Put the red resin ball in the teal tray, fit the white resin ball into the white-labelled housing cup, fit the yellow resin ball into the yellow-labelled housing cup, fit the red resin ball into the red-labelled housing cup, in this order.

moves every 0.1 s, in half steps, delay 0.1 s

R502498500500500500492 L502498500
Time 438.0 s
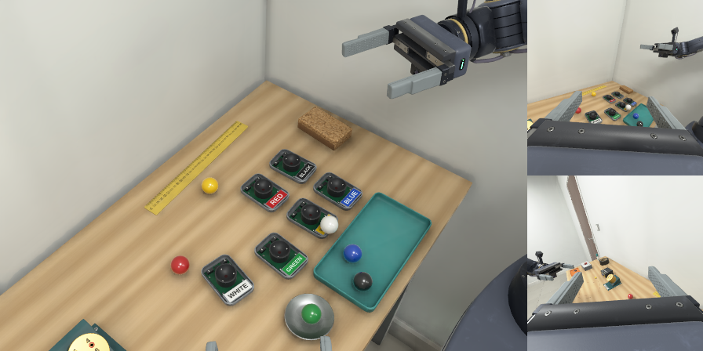C549 R537607393409507460461512591110e647563379 L504631305499507600599490501110e550563250

R493506493
R479516483502500498484
R461530474503500495500
R446542469505502493479
R435554463506502491500
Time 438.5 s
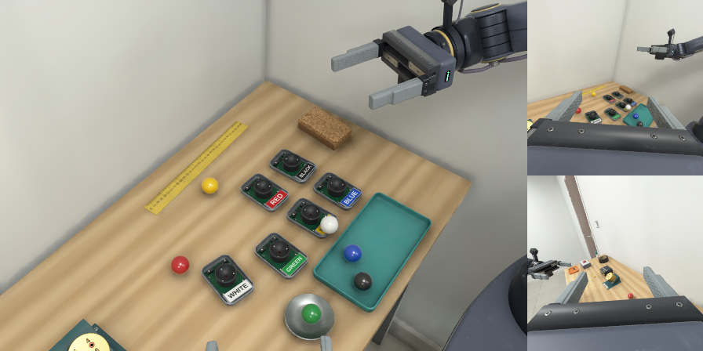C549 R531612389409510460461511592087e644563382 L504631305499507600599490502110e550563250

R433560463508502488492
R431566464510502486500
R429570466510502486492
R430572470510502486500
R432574473510502486492
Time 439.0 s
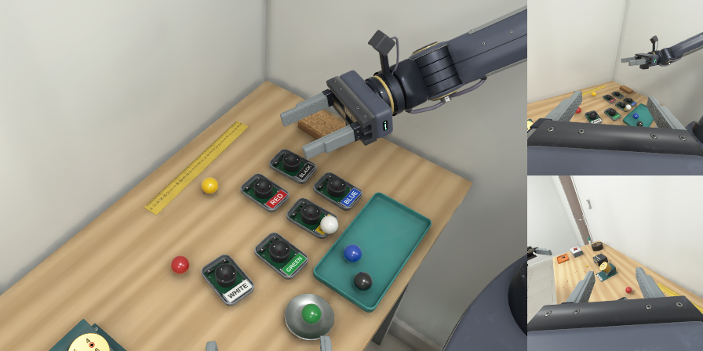C549 R511630380410524463464509593069e627566392 L504631305499507600599490502110e550563250

R435576477511502484500
R436578481511502484493
R436582483512502486500
R439584486510504486500
R441586488510504486500
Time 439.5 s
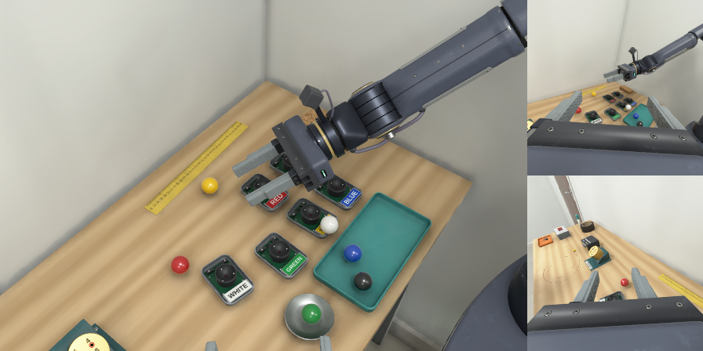C549 R493652374414540467466504594054e603574397 L504631305499507600599490502110e550563250

R443584490510502486500
R444586492510502486500
R448586493508502488500
R454580492506502491500
R462570494505502493500
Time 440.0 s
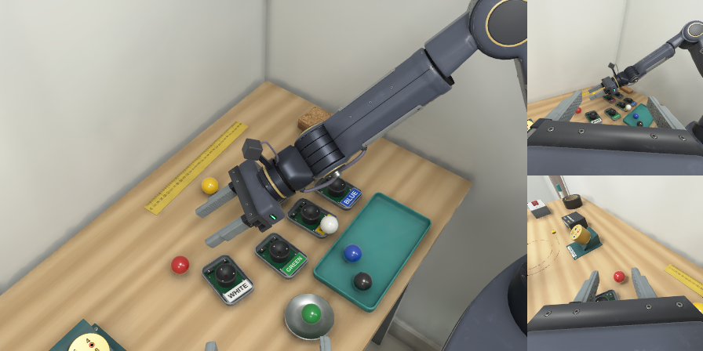C549 R477675371420553472467501595054e581588396 L504631305499507600599490502110e550563251

R471554495503502495500
R479540498
R489522498
R496508499
R502500500
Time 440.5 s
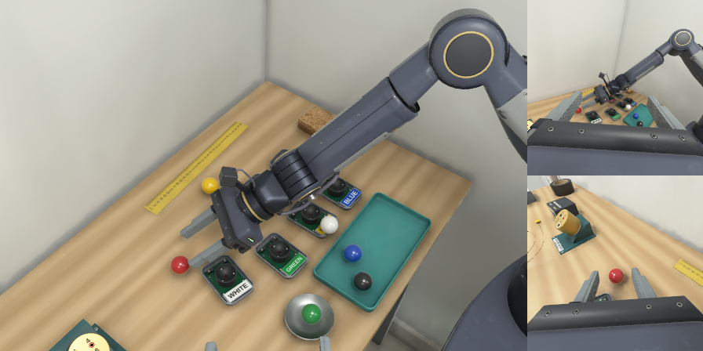C549 R470687370421556473468501595054e570598393 L504631305499507600599490502110e550563251

hold
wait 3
R504496501
hold
hold
R502502500
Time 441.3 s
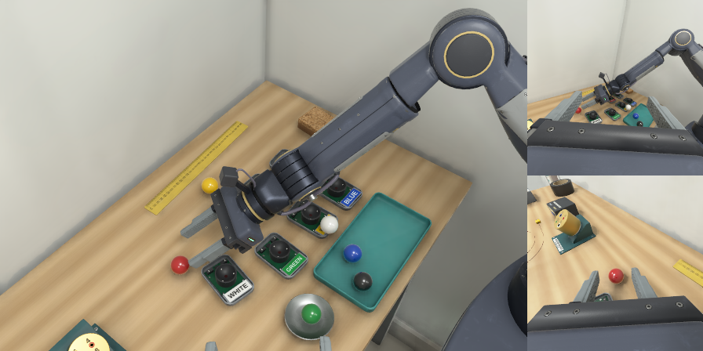C549 R471687370421555474468500595054e570597393 L504631305499507600599490502110e550563250

R491518495
R482534491502498502500
R478538492
R481534493
R487528496
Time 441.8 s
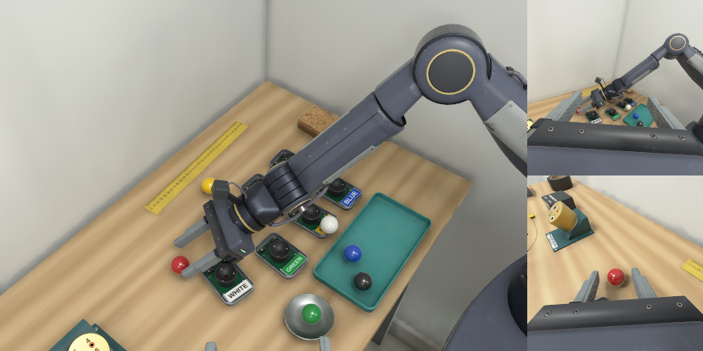C549 R467694369421555473467499595054e566603391 L504631305499507600599490502110e550563251

R491520497
hold
hold
R502498500500500500460
R502498500500500500460
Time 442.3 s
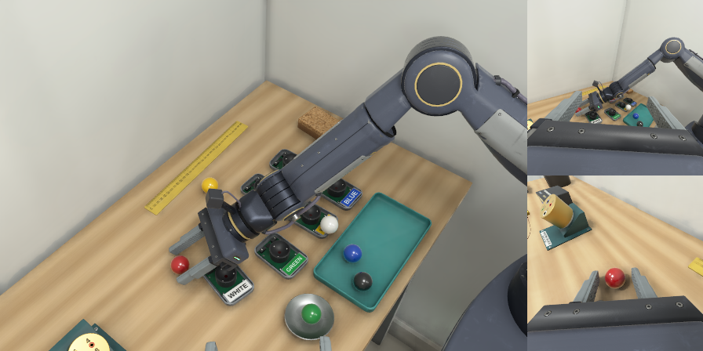C549 R465698368421555473468499595054e563607391 L504631305499507600599490502110e550563251

R502498500500500500460
hold
hold
R504498499500500500460
hold
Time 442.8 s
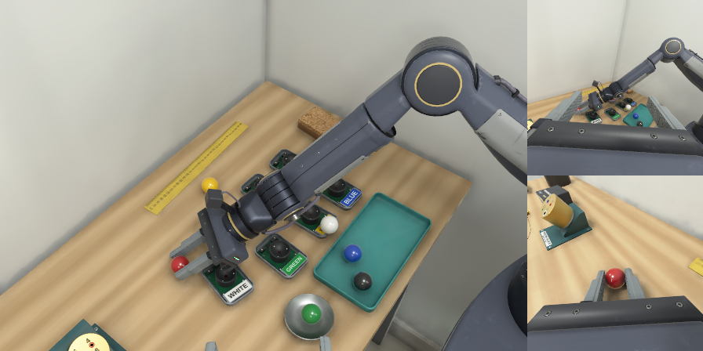C549 R464698368421556473467499595032e563607391 L504631305499507600599490502110e550563251

hold
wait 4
R511480502
R523460506
R546448510500502500500
R568448514500504498500
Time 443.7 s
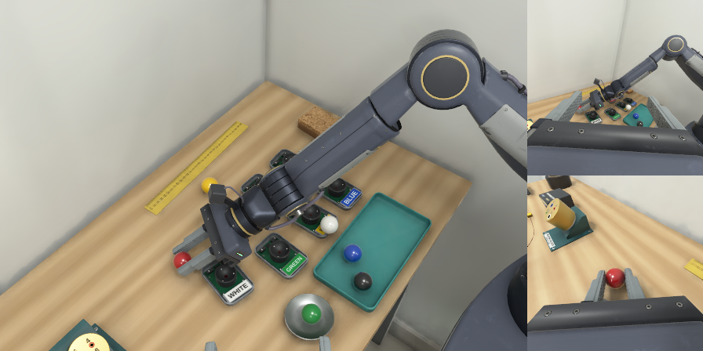C549 R467694369421556473468499595031e565603391 L504631305499507600599490501110e550563251

R586454517500504498500
R599464521500504498500
R608474524502506498500
R607480522501506496500
R605486522499506496500
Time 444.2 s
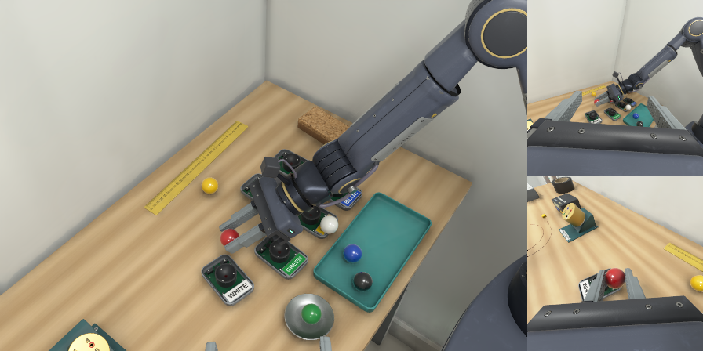C549 R490683374421557477472500596031e580584390 L504631305499507600599490501110e550563250

R610490525499508496500
R610494525501508496500
R612498523501506496500
R608504524501506496500
R608508524501506496500
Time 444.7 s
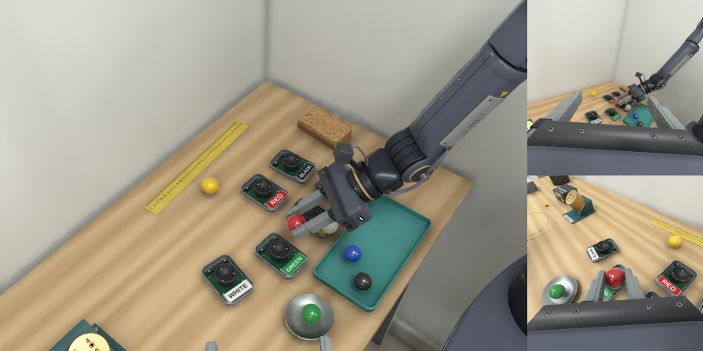C549 R519680379422560483479500598031e596574390 L504631305499507600599490501110e550563250

R610512523499506496500
R603518522500506498500
R589522519500504498500
R572526516500502498500
R555528511
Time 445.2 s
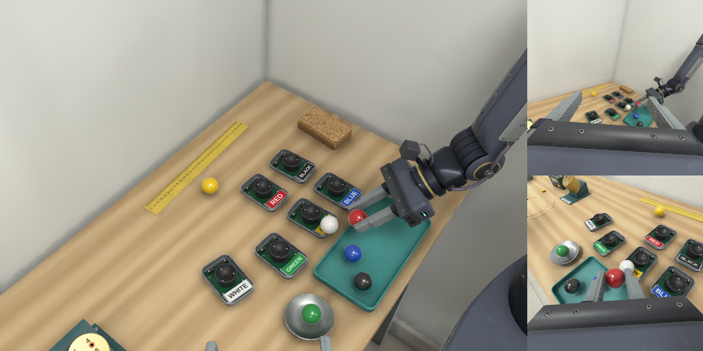C549 R546684385422562487484500599031e607571395 L504631305499507600599490501110e550563250

R538528506 L502500500
R519516503
hold
hold
hold
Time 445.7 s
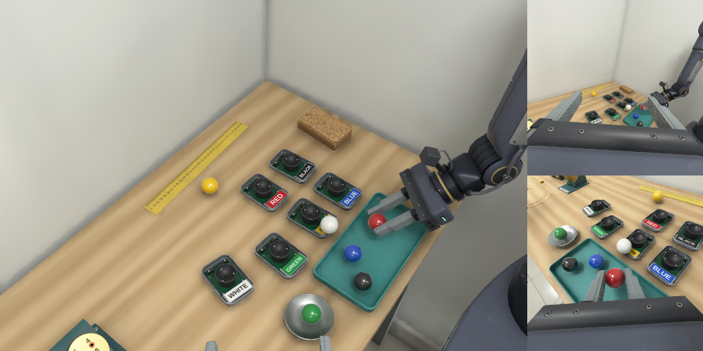C549 R554690387423562487484501599031e606575400 L504631306499507600599490502110e550563250

hold
hold
R502500498
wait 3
R504510501502502500500
R508520501502502498500
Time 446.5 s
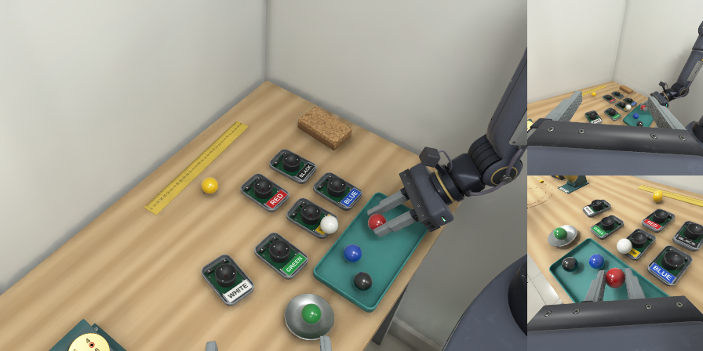C549 R554690387423562488485500599031e605575400 L504631305499507600599490502110e550563250

R508522501
R506520501
R504518499
R502514500
R502510500
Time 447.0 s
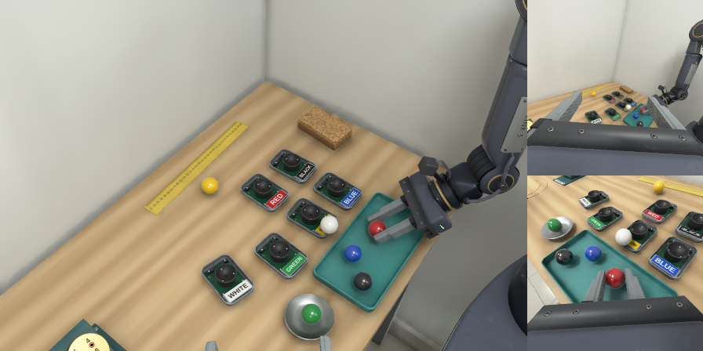C549 R555696387423563489485500599031e599581404 L504631306499507600599490502110e550563250

R502506500500500500523
hold
R502500498
hold
hold
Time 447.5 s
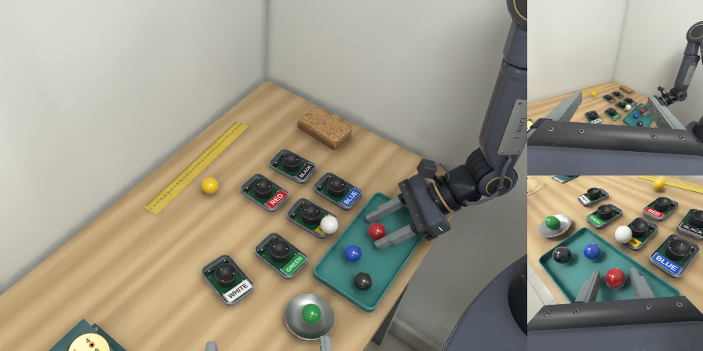C549 R555697387423563489485500599054e598583405 L504631305499507600599490502110e550563250

hold
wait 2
R500480500
R494458501
R476444504500504502500
R457442508501506504500
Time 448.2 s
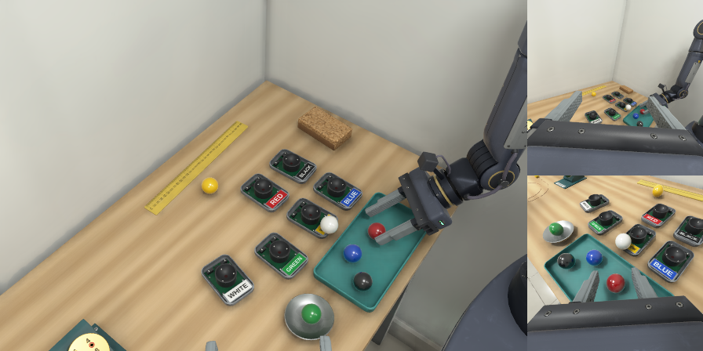C549 R554691387423563489486500599054e602578402 L504631305499507600599490501110e550563250

R443450510501508504500
R441466510499508504500
R451486509
R464500504500502502500
R482504501
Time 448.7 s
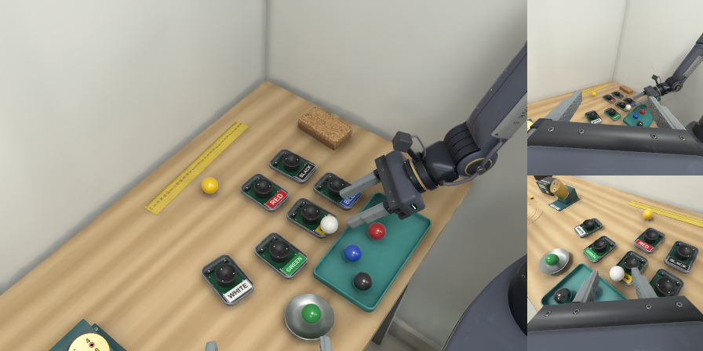C549 R540683390421561493491500600054e607571394 L504631305499507600599490502110e550563250

hold
hold
hold
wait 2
R494518499500502500500
R486536499
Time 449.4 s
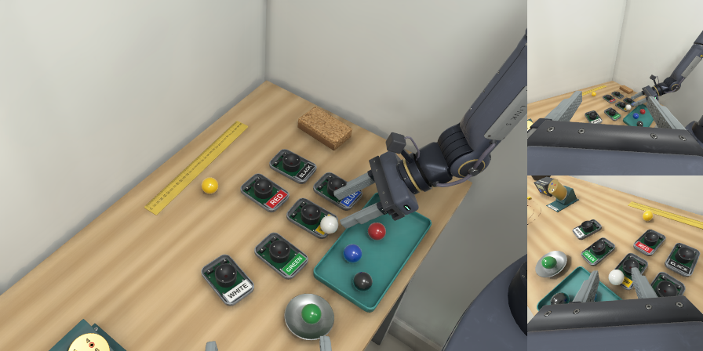C549 R538683390421561494492500600054e604572393 L504631305499507600599490502110e550563250

R482540499
R486534499
R489526498
R494518499
R498508500
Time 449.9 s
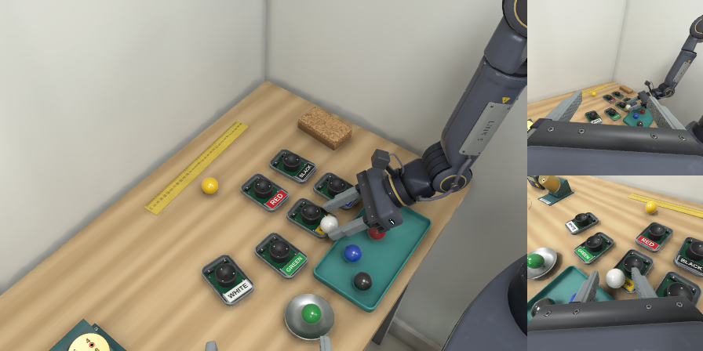C549 R533693390421561494492500600054e592579396 L504631305499507600599490502110e550563250

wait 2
R502498500500500500460
R502498500500500500460
R502500500500500500460
hold
R502498500500500502460
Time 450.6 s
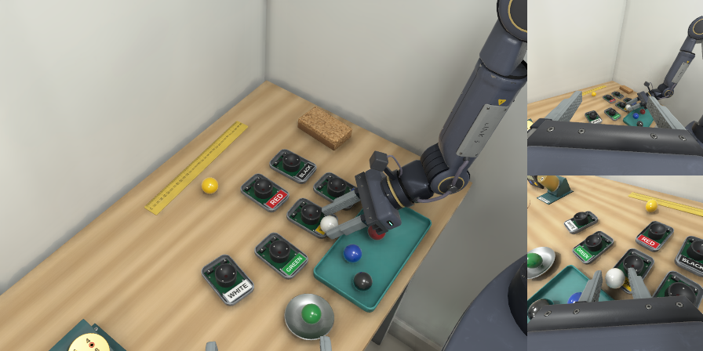C549 R533694390421561494492500600036e590581396 L504631305499507600599490502110e550563250

R502498500500500502490
R502500500500500500490
R500498500500500500490
hold
R502498500
hold
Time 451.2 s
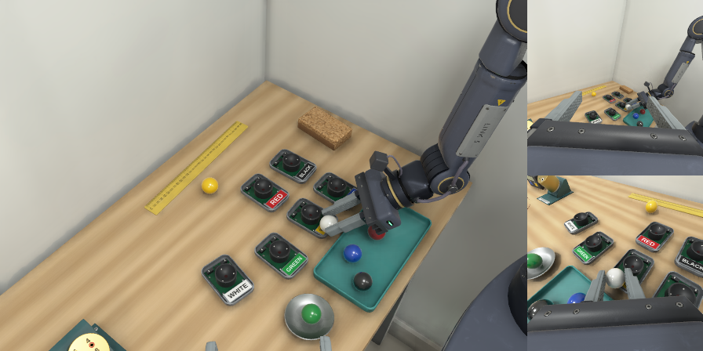C549 R533694390421560494492500600031e590581396 L504631305499507600599490502110e550563250

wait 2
R495482495
R484464489
R466454480498494500500
R448452469498486502500
R432460459500480502500
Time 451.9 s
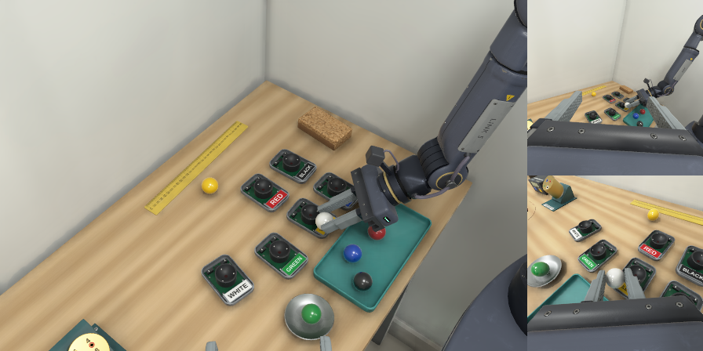C549 R529687387421560492491500600031e594576393 L504631305499507600599490502110e550563250

R418468452498476502500
R414478448498474502500
R414488448499472504500
R414496448499472504500
R421504453498476502500
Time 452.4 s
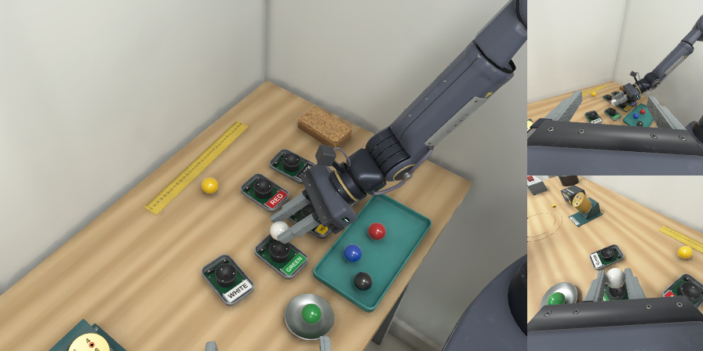C549 R507680375423559474469500595031e591578393 L504631305499507600599490502110e550563250

R432510459498482502500
R445516465498486502500
R459520475498490502500
R475520484
R488512492500498502500
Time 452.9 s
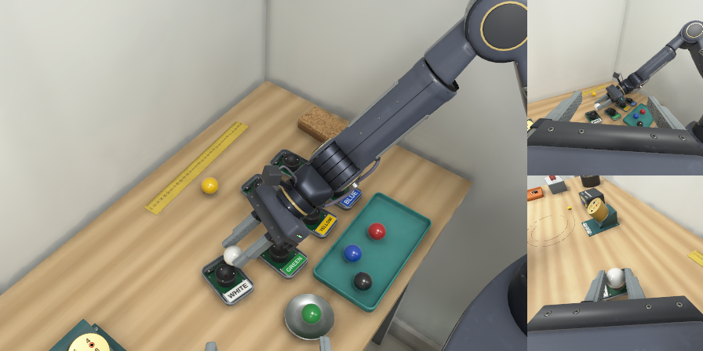C549 R489684365428557461453501588031e579589395 L504631305499507600599490502110e550563250

hold
hold
hold
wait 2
R504498501
hold
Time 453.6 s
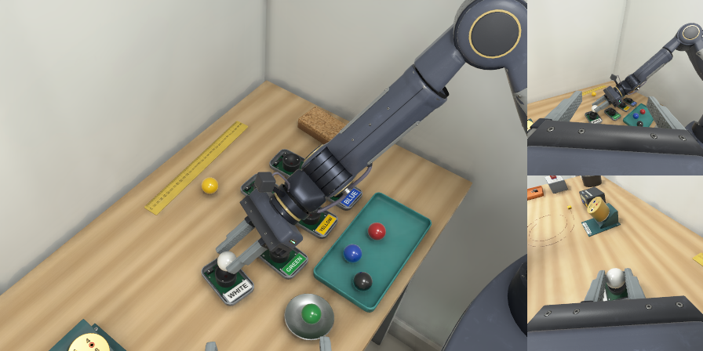C549 R487686364428557461453500588031e577591395 L504631305499507600599490502110e550563250

hold
R502498500
hold
R502500500
R500508498
R495518497
R496522499
R500522498
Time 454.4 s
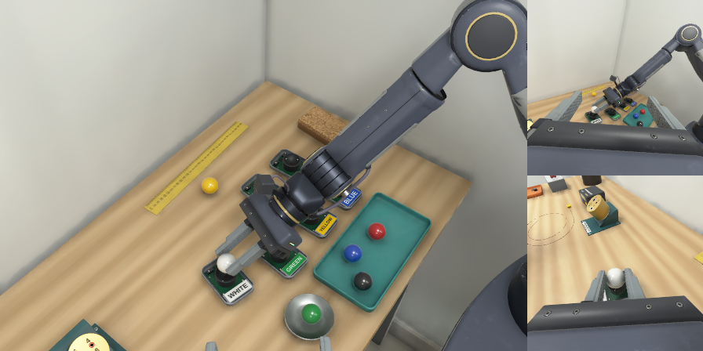C549 R486688363427557461453500588031e576592395 L504631305499507600599490502110e550563250

R502516500
R502512500
R502508500
R502506500500500500523
hold
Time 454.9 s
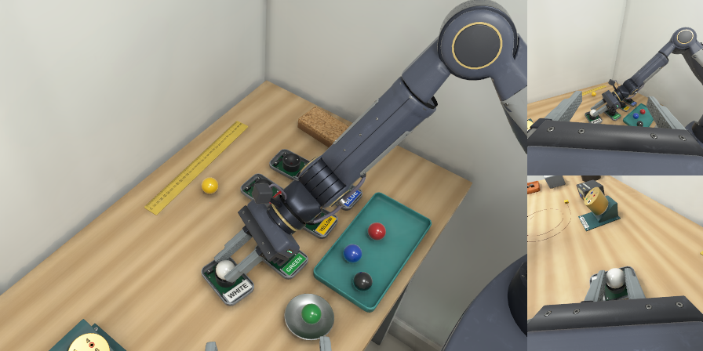C549 R486692363428557461453500588031e573595395 L504631305499507600599490502110e550563250

R502500500
hold
hold
hold
hold
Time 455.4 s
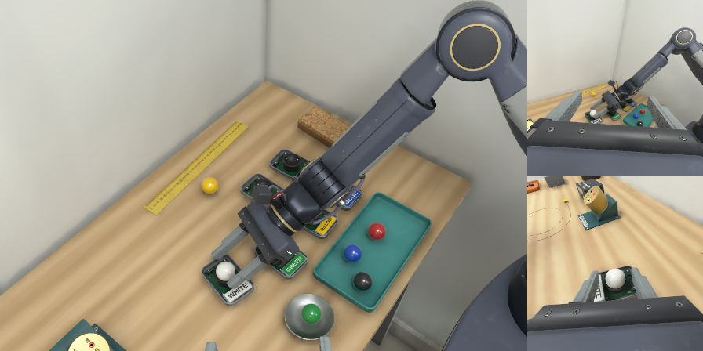C549 R486693363428557461453500588054e573596395 L504631305499507600599490502110e550563250

hold
R512484508
R518468519500502500500
R520458541500508500500
R515458562500514500500
R507464586500520500500
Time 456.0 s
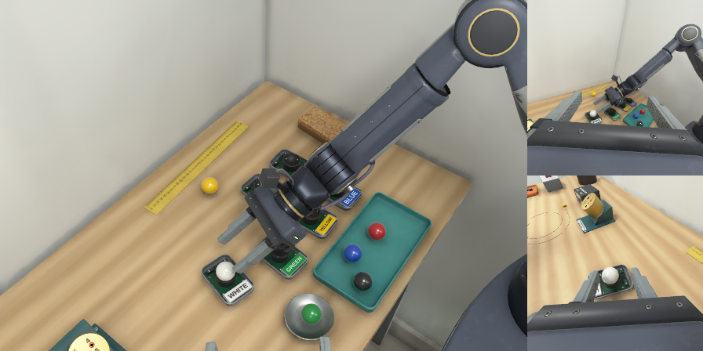C549 R489686369426557464456500590054e578591397 L504631305499507600599490501110e550563250

R497472600502526500500
R490482605502530500500
R486488604500530500500
R482496603500530498500
R479502599502528498500
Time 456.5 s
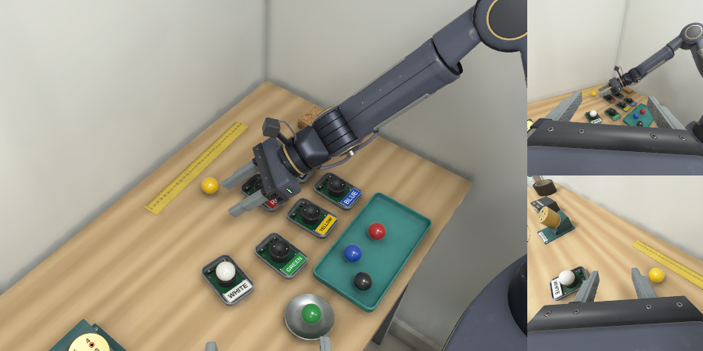C549 R487681397420557484480500598054e585588401 L504631305499507600599490502110e550563250

R478510583502522500500
R479516567500516500500e481526507
R480518546500510500500
R484520525500506502500
R492512510
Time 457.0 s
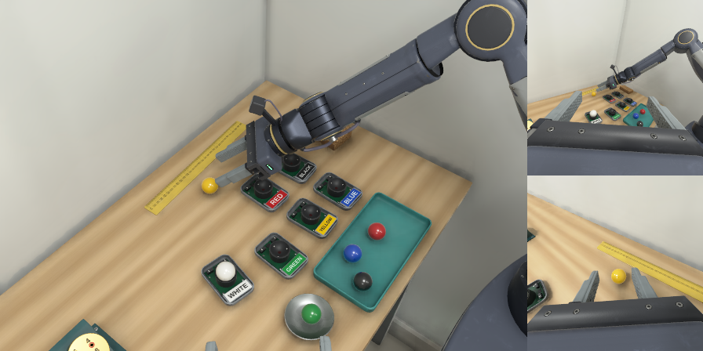C549 R481685415419558497496500600054e582594404 L504631305499507600599490502110e550563250

hold
hold
hold
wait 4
R491518497
R483536497500500498500
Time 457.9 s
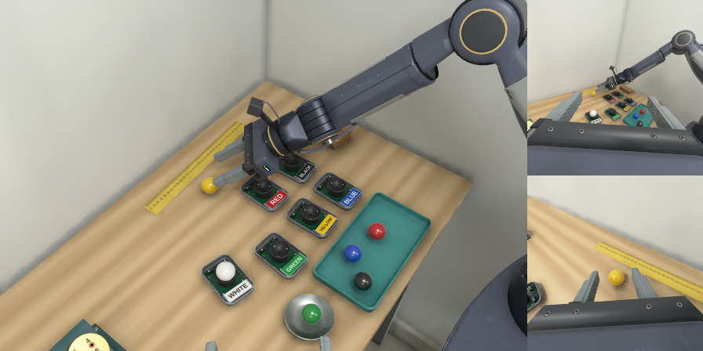C549 R480686415418558497497500600054e581596404 L504631305499507600599490502110e550563250

R482540499
R486532500
R489524498
R492516499
R496508501
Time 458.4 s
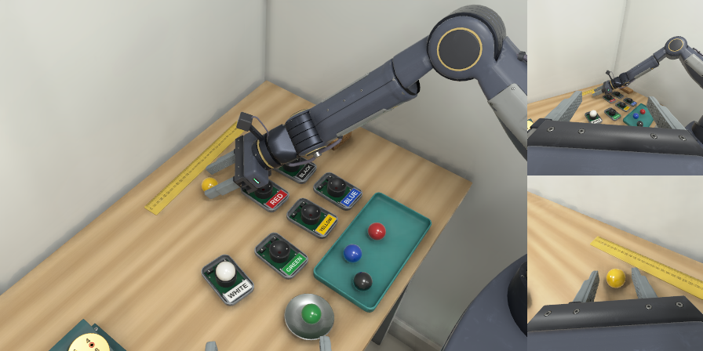C549 R475696415419559497497500600054e575604405 L504631305499507600599490502110e550563250

hold
hold
R504498499500500500460
R502498500500500500460
R502498500500500500460
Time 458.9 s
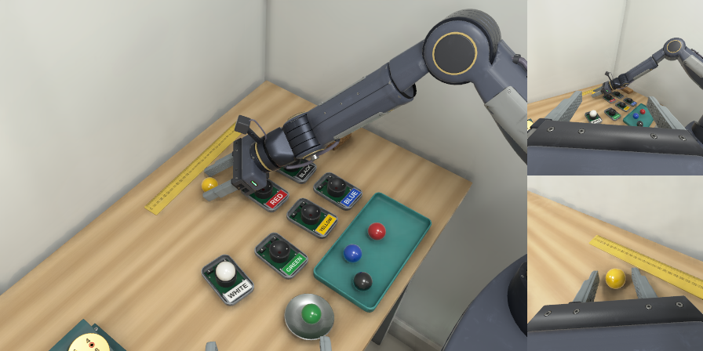C549 R475697415419559497497500600053e574605405 L504631305499507600599490502110e550563251

R502498498500500500460
R502498498500500500467
R502498500
hold
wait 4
R509480496
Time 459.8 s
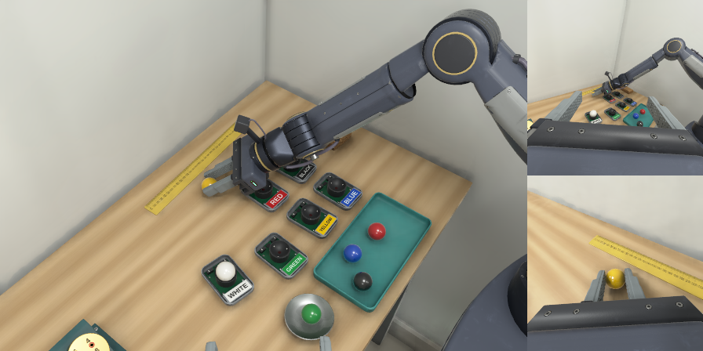C549 R475697415419559497497500600031e574605405 L504631305499507600599490502110e550563250

R521462492
R540452487
R560452481500498500500
R577454474500494500500
R588464470500494500500
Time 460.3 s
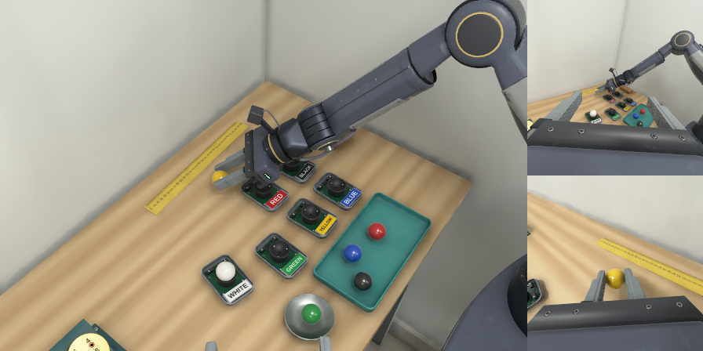C549 R482688413419559497496500600031e581594403 L504631305499507600599490501110e550563250

R598472466500494500500
R600482466500494500500
R598492466500494498500
R594500467500494498500
R584506471500494500500
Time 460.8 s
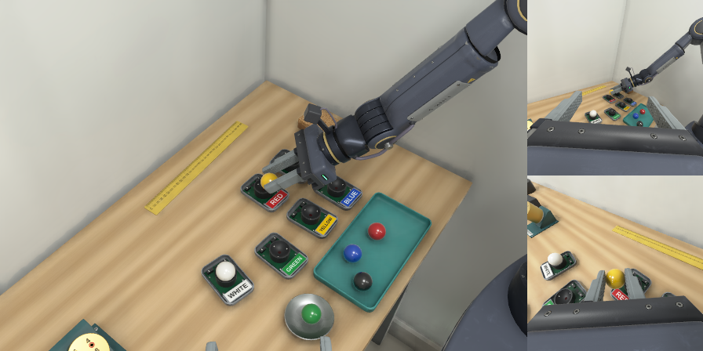C549 R507681404419559493491500600031e595580399 L504631305499507600599490501110e550563250

R569514478
R550518485
R534520488
R519514493
hold
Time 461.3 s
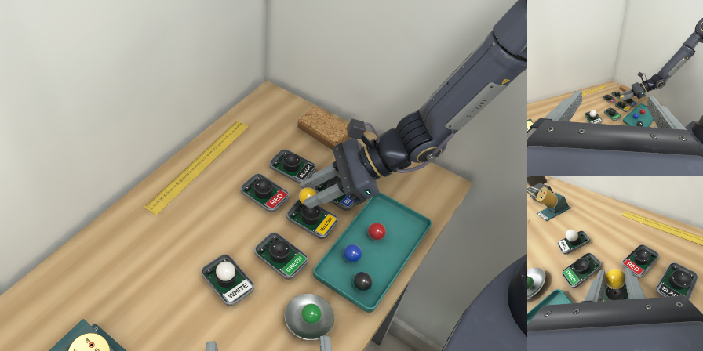C549 R523685398420559491489500599031e599578399 L504631305499507600599490501110e550563250

hold
hold
R504510499500498500500
R508520499
R506524499
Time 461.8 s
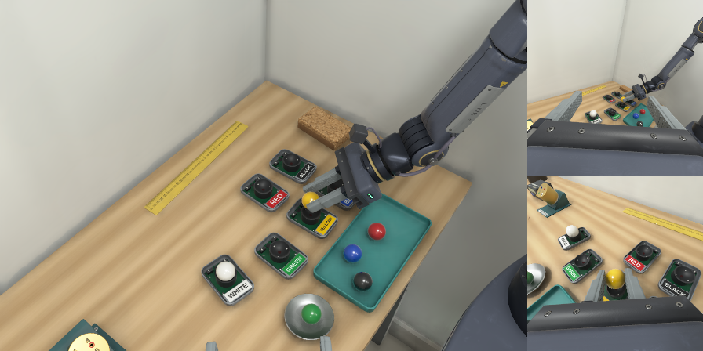C549 R524687398420559490488500599031e598578399 L504631305499507600599490502110e550563250

R504520497500500498500
R504516499
R504514499
R502510500
R502506500500500500523
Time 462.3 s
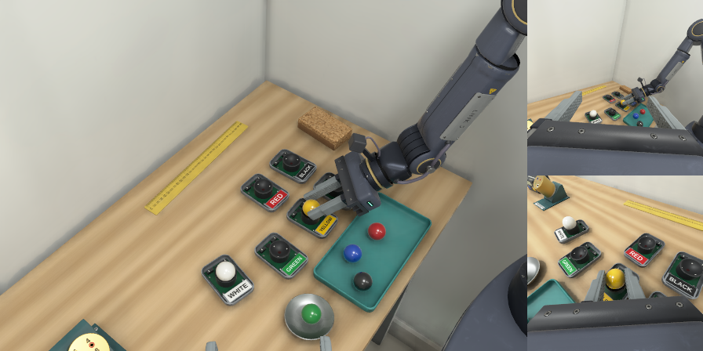C549 R525692398421560490488500599031e594582401 L504631305499507600599490502110e550563250

R502504500
hold
hold
hold
hold
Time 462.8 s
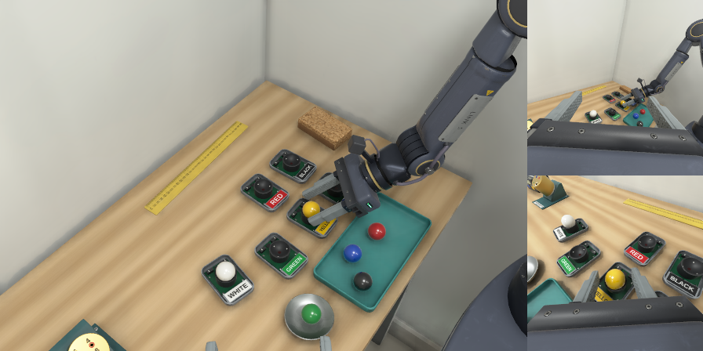C549 R525693398421560490488500599054e593583401 L504631305499507600599490502110e550563250

R502498500
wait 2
R516484499
R536468498
R561460491
R580460484501498496500
R595468477501496494500
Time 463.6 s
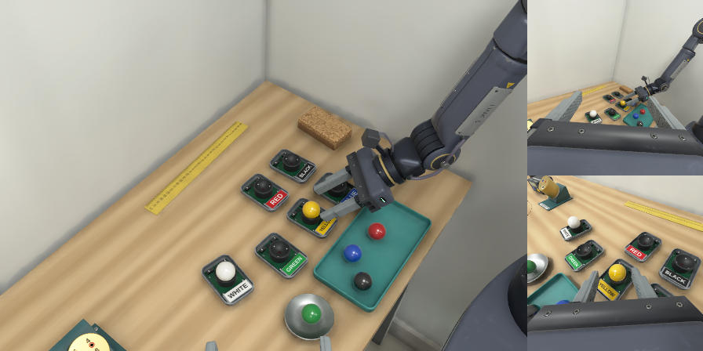C549 R532688397421560490488500599054e601578400 L504631305499507600599490501110e550563250

R601476472501496492500
R590488472
R578498472501498496500
R555510478501498496500
R534518484
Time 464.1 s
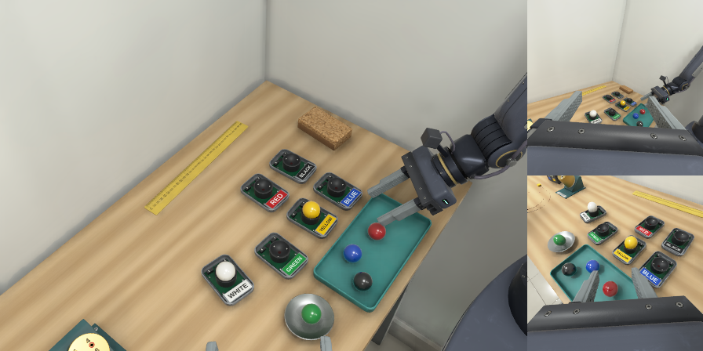C549 R556683390424564489486499599054e619569395 L504631305499507600599490501110e550563250

R517516491
hold
hold
hold
R491516497500498498500
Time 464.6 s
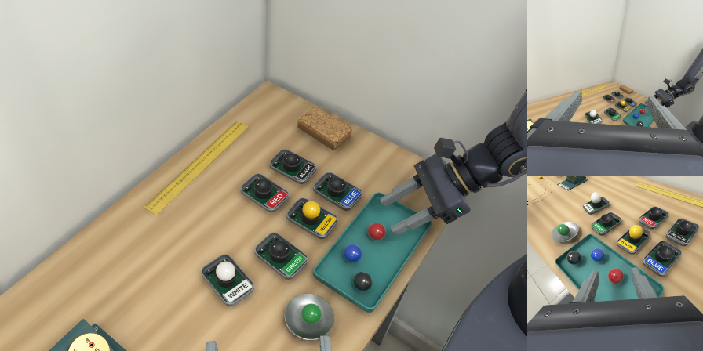C549 R560685388425565489485500599054e618570397 L504631305499507600599490502110e550563250

R483534497
R481540497
R485534497
R491526497
R495518497
